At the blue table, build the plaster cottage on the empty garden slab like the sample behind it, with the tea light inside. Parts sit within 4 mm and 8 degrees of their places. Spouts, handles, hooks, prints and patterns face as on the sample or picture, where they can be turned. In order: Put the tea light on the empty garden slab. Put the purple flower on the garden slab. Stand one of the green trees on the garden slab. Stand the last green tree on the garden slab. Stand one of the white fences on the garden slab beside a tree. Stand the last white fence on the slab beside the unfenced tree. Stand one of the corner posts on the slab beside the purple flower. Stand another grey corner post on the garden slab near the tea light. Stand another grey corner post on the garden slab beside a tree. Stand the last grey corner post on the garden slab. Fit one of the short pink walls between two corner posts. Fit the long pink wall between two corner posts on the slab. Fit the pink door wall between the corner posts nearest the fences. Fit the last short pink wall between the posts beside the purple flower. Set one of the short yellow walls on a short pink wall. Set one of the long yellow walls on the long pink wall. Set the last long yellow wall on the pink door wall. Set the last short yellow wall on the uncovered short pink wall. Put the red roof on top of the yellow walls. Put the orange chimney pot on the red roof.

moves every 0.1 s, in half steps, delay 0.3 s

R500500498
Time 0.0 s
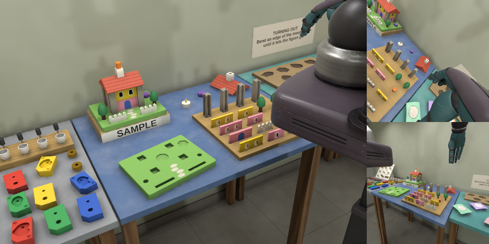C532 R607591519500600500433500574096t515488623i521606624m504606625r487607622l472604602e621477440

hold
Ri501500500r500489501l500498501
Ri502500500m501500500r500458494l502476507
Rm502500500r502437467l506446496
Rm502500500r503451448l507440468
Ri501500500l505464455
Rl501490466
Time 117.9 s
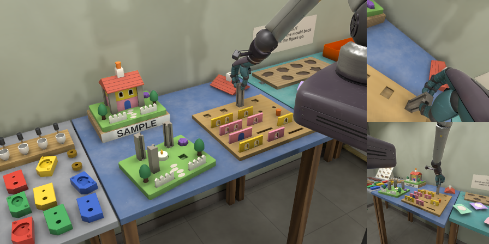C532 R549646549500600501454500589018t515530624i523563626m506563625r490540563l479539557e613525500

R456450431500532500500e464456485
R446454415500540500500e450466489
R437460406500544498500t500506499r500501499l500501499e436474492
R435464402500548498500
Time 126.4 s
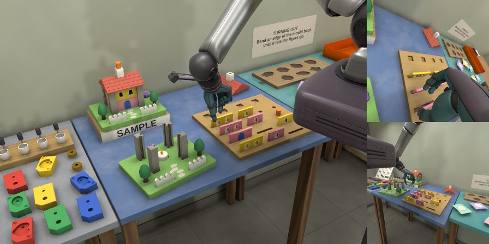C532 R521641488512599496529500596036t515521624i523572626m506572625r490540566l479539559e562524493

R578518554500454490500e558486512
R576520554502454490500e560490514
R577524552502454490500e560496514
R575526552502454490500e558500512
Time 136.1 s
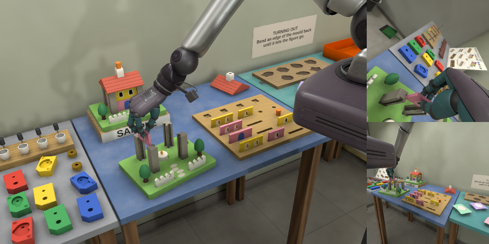C532 R465635458483597518414494450004t515535625i524553626m506555625r490542559l479541554e552520485

R504506500500498500500
R504514500
R504528500
R504538500500498502500
R504550498
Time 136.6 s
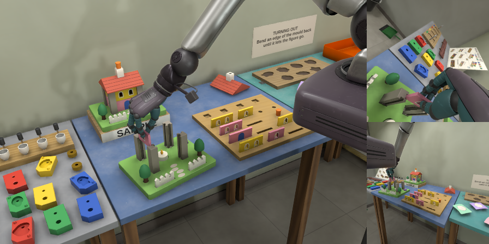C532 R465636458483597518414494450004t515535625i524553626m506555625r490542559l479541554e551520485

R502556500
R502558498
R502558500500500500500
R502552500
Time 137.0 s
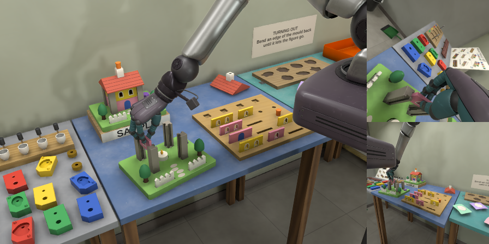C532 R466642458482597518414493449004t515535625i524553626m506555625r490542559l479541554e551526487

R504544500
R504532500
R504522500
Rt501507498
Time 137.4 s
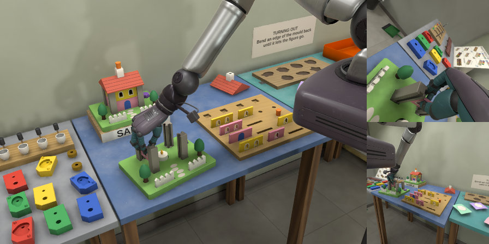C532 R465652458482597518414493449004t515535625i524553626m506555625r490542559l479541554e549536490

hold
hold
Rt501506499i499496498m500498499
Rt500502500i500499500m500499500
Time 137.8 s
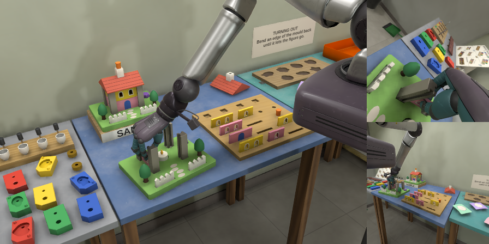C532 R466656458482597518414493449004t515535625i524553626m506555625r490542559l479541554e549540490

Rt500499500i500501500m500501500
Rt500497500i500503500m500503500
Rt501495500i500506500m500505500
Rt501490499i499515499m500510500r500499503l500499502
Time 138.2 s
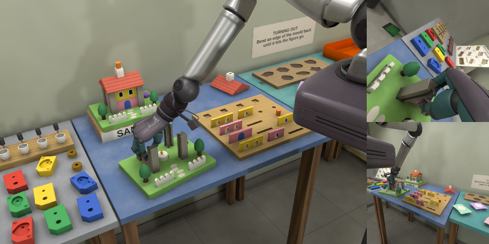C532 R466656458482597518414493449004t514535625i524553626m506555625r490542559l479541554e549541490

Rt501495499i500511499r500498503
Rr500498503l500499503
Rt500501500i500501500r500499503l500499504
Rl501500504
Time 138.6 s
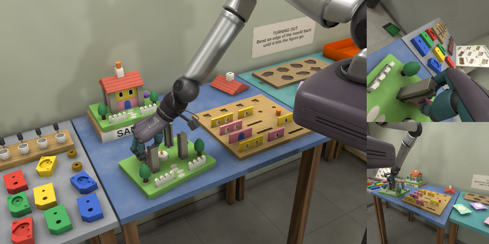C532 R466657458482597518414493449017t515529625i524560626m506561625r490541560l479540554e549541490

R502498500r500500502l501500505
R502492500r500500502l501500504
R502480500r500501501
R502462500r500501501l501500500
